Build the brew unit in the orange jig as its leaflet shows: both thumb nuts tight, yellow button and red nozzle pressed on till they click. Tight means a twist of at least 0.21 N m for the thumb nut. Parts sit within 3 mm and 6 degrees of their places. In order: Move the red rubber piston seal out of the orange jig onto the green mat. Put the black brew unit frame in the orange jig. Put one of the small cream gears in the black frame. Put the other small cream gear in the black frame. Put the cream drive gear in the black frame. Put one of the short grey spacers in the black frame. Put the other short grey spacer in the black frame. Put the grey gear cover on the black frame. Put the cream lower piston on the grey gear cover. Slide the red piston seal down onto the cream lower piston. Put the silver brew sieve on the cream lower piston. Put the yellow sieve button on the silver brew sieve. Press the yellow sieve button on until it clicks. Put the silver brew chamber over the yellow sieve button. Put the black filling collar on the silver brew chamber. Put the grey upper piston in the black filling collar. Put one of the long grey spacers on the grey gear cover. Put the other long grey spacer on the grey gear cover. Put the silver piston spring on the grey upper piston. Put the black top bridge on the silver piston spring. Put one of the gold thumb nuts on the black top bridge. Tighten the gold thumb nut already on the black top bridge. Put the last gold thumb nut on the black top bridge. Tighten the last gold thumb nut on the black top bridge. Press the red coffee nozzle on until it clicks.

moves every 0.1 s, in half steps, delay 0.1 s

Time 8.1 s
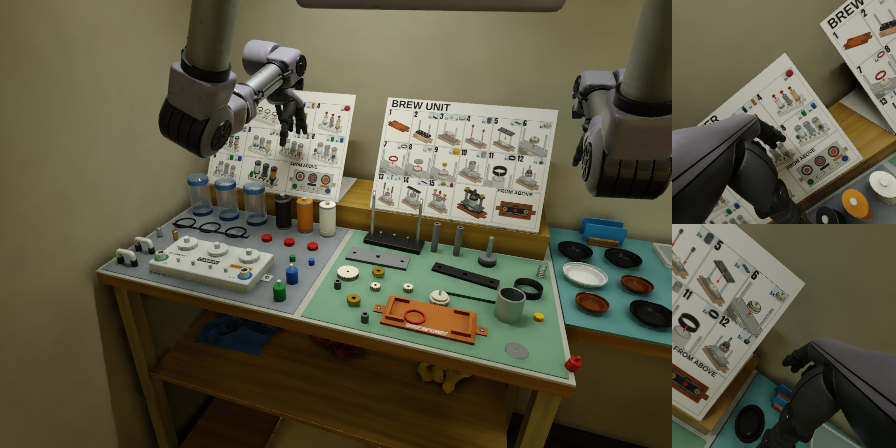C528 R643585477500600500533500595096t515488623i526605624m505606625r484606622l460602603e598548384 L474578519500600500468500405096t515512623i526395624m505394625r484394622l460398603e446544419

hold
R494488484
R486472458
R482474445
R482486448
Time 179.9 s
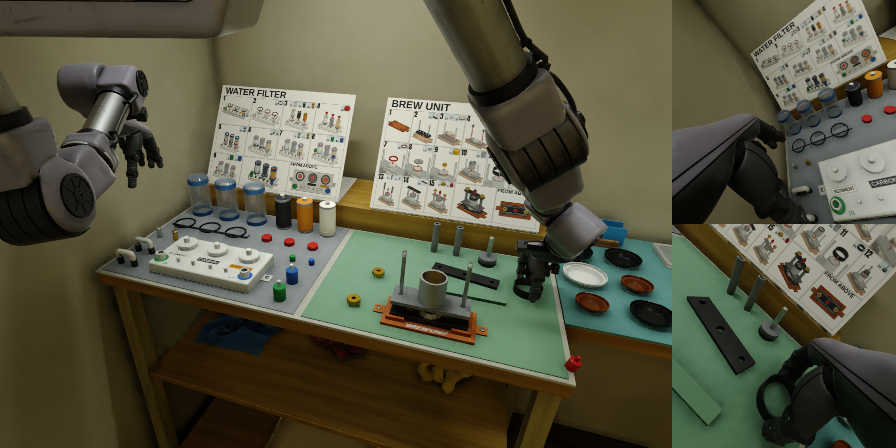C528 R607638439500600500515500599055t515510625i523580626m505579625r489541566l473538559e560538372 L399583464500600500497500400096t515512623i526395624m505394625r484394622l460398603e414554364

Rt500503500i500499500m500499500
Rt500511499i500497499m500496499r500500498l500500499
Rt501518498i500494499m500492498r500500497l500500497
Rt501518498i499492499m500491498r500500497
Rt501518498i499490499m500490498r500500497l500500498
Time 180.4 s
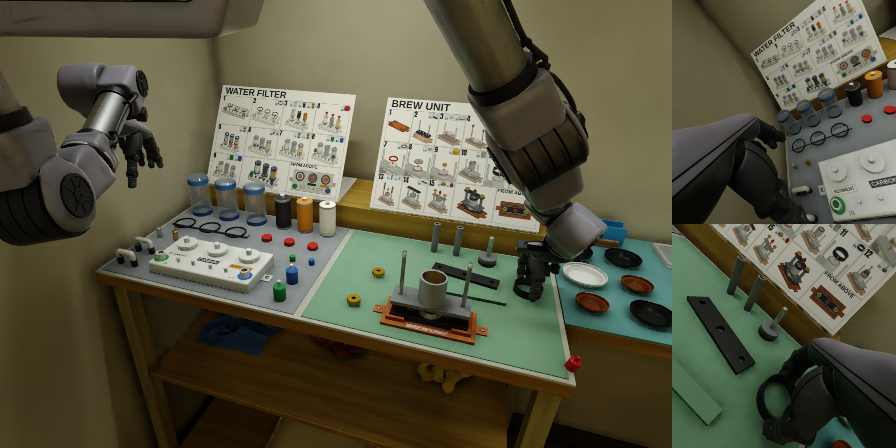C528 R607638439500600500515500599053t515512624i523580625m505579625r489541563l473538557e560538372 L399583464500600500497500400096t515512623i526395624m505394625r484394622l460398603e414554364

Rr500500497l500500498
Rr500500497l500500498
Rr500501497l500500498
hold
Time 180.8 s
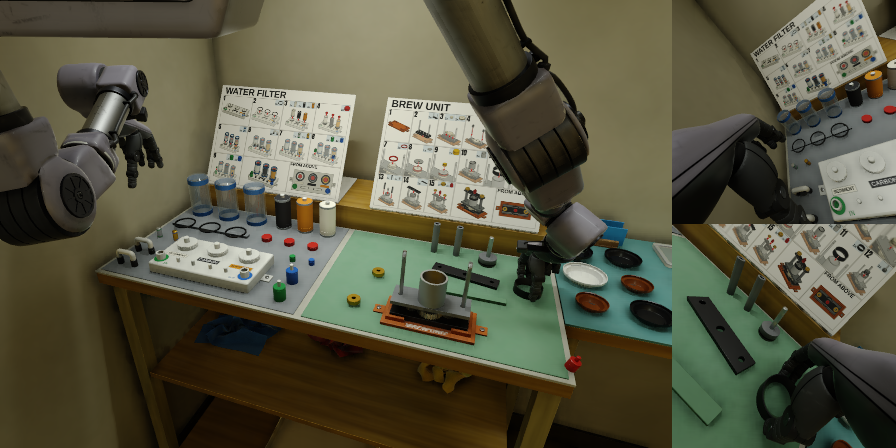C528 R607638439500600500515500599052t515512624i523579625m505579625r489541560l473538555e561538372 L399583464500600500497500400096t515512623i526395624m505394625r484394622l460398603e414554364

R500496500r500501497l500501498
R500476500
R499452499
R483432499t502519498r500501499l500501498
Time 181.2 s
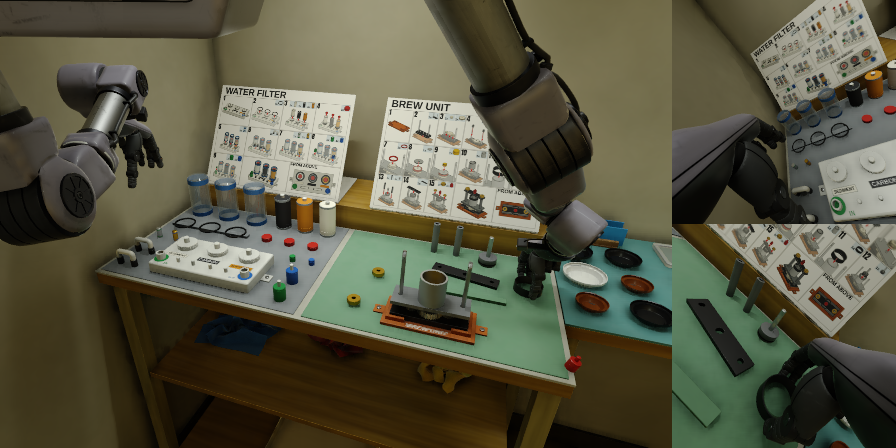C528 R607634439500600500515500599052t515512624i523579625m505579625r488542556l473539553e562537365 L399583464500600500497500400096t515512623i526395624m505394625r484394622l460398603e414554364

R463416501
R449412501
R443410501
R438416497
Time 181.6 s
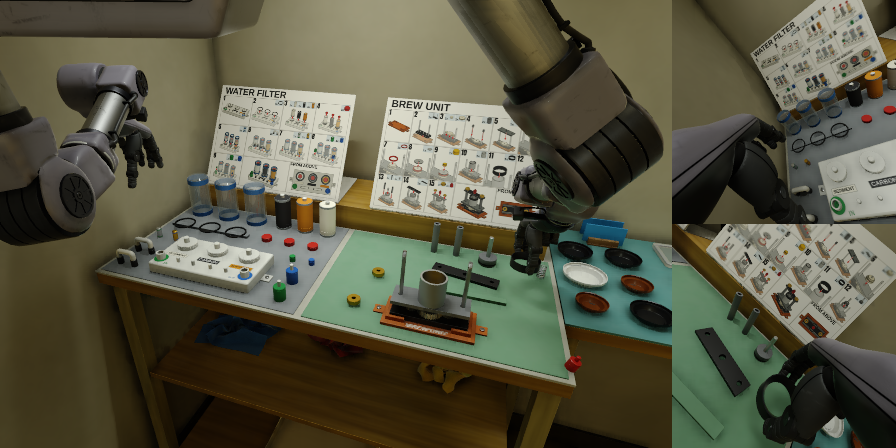C528 R599616439500600499515501599052t515512625i523579625m505579625r488543556l472540551e569529347 L399583464500600500497500400096t515512623i526395624m505394625r484394622l460398603e414554364

R430424491
R423440478
R415452470
R411474460
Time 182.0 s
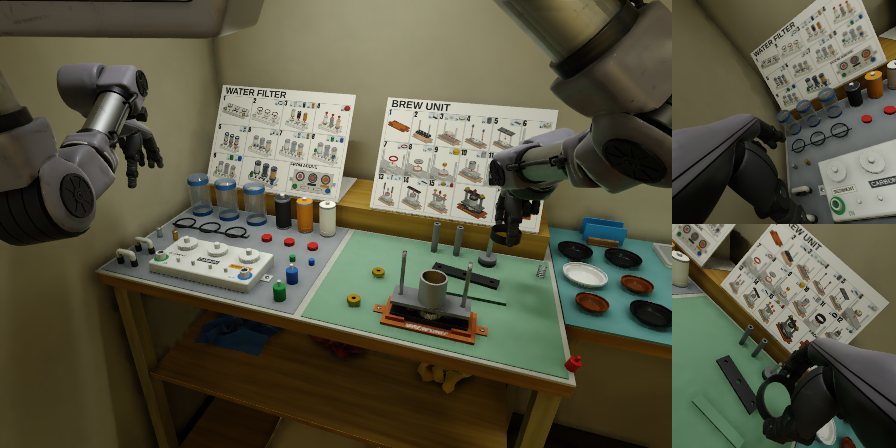C528 R584601436501600500515500599052t515512625i523579625m505579625r488543556l472540551e574519336 L400583464500600500497500400096t515512623i526395624m505394625r484394622l460398603e414554364

R410492452
R409502445
R412510445
R414516446
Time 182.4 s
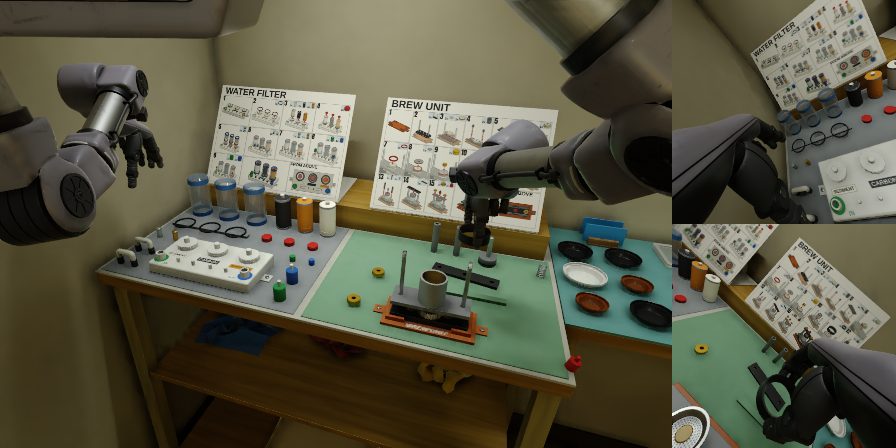C528 R564599425500600500515500599052t515512625i523579625m505579625r488543556l472540551e564523323 L399583464500600500497500400096t515512623i526395624m505394625r484394622l460398603e414554364

R419524447
R442542464
R468556480
R485540492
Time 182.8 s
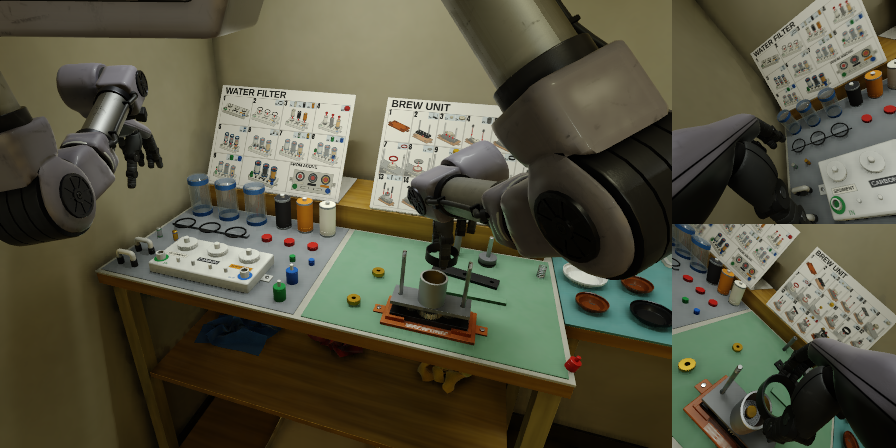C528 R549606416500600500515500599052t515512625i523579625m505579625r488543556l472540551e543533315 L399583464500600500497500400096t515512623i526395624m505394625r484394622l460398603e414554364

hold
R503502500
hold
R500502500
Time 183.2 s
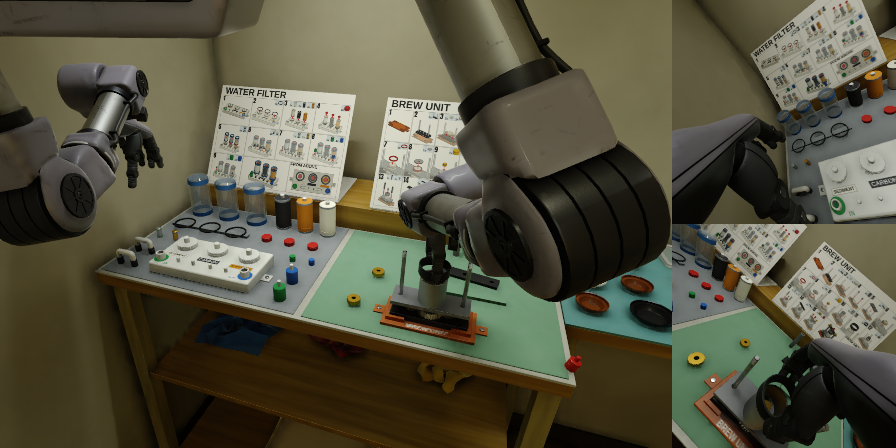C528 R548610415500600500515500599052t515512625i523579625m505579625r488543556l472540551e542534315 L400583464500600500497500400096t515512623i526395624m505394625r484394622l460398603e414554364

R501512499
R504522499500502500500
R503518500
R501510501t501514499i500493500m500493499
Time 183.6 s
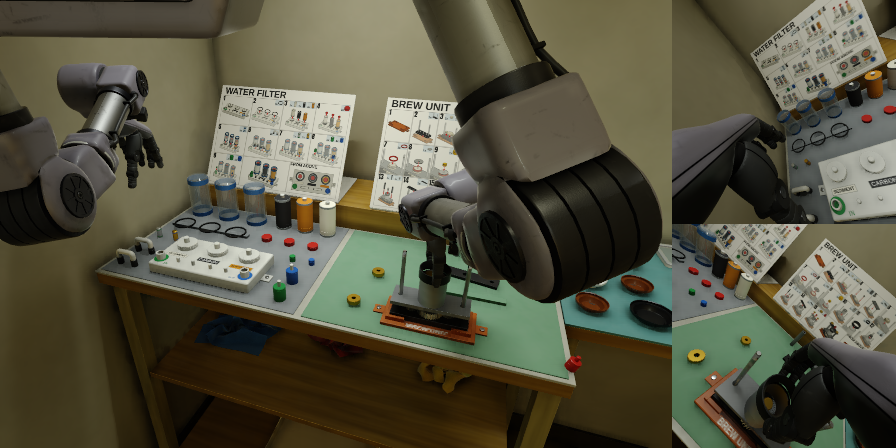C528 R549613415500600500516500599052t515512625i523579625m505579625r488543556l472540551e540535316 L399583464500600500497500400096t515512623i526395624m505394625r484394622l460398603e414554364

Rt500505500i500498500m500498500
Rt500499500i500501500m500501500
hold
Ri500501500m500501500
Rt500499500i500501500m500501500
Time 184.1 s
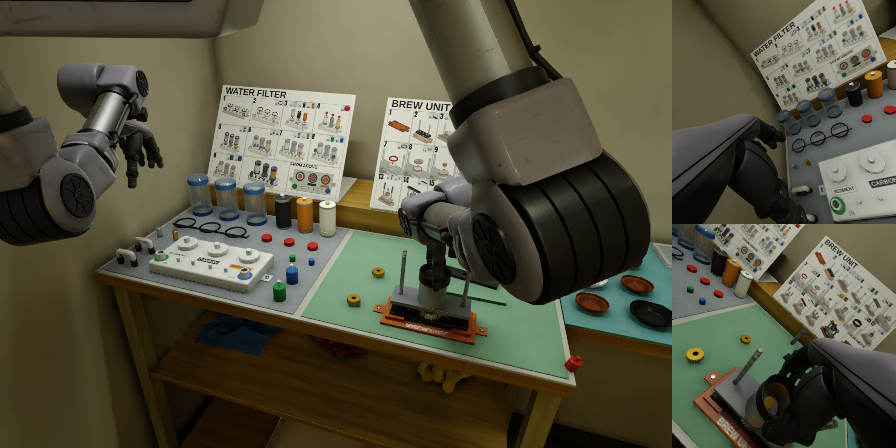C528 R549613415500600500516500599056t515510625i524581625m505580625r488543556l472540551e540536316 L400583464500600500497500400096t515512623i526395624m505394625r484394622l460398603e414554364

Rt500497500i500503500m500503500
Rt500494500i501506500m500507500r500499503l500499502
Rt500492500i501509500m500510500r500499505l500499504
Ri501508500m500509500r500499505l500499504
Rr500499505l500499505
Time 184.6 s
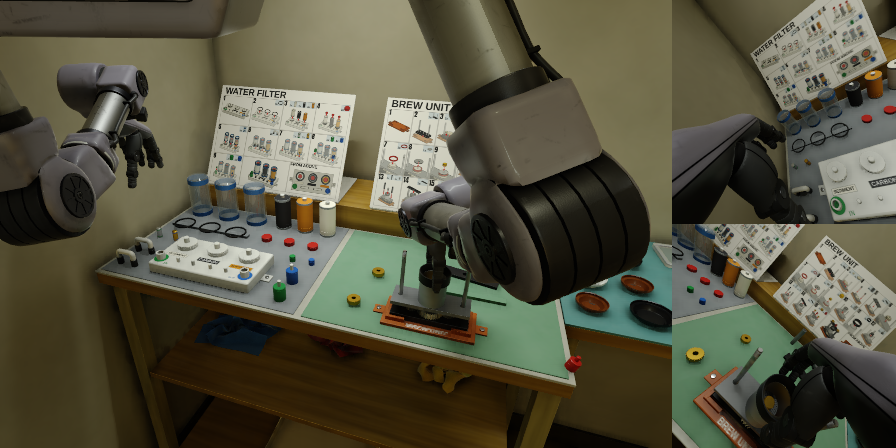C528 R549613415500600500516500599071t515503625i524589626m505589625r488542559l473539554e540536316 L399583464500600500497500400096t515512623i526395624m505394625r484394622l460398603e414554364

Rr500499505l500499505
Rr500499504
hold
hold
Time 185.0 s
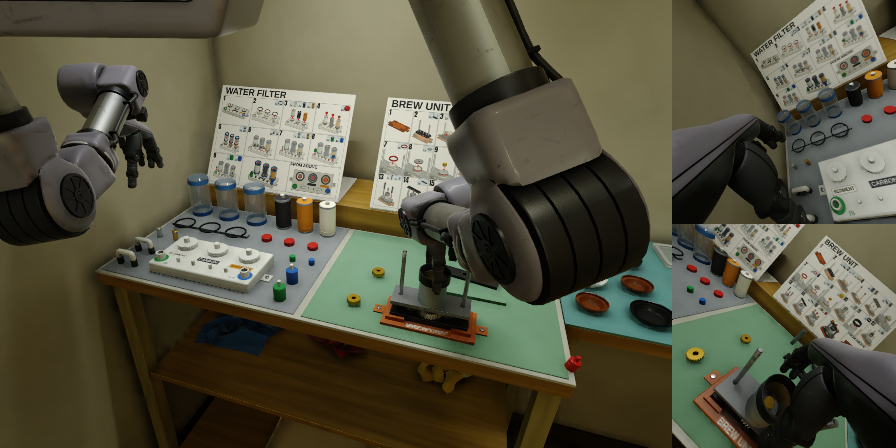C528 R549613415500600500516500599076t515501625i525592625m505592625r489540565l473538559e540536316 L399583464500600500497500400096t515512623i526395624m505394625r484394622l460398603e414554364

R505468506
R515440516t500501500i500499500m500498500
R539444540t500505500i500495500m500495500
R556466560t500508500i499492500m500492500
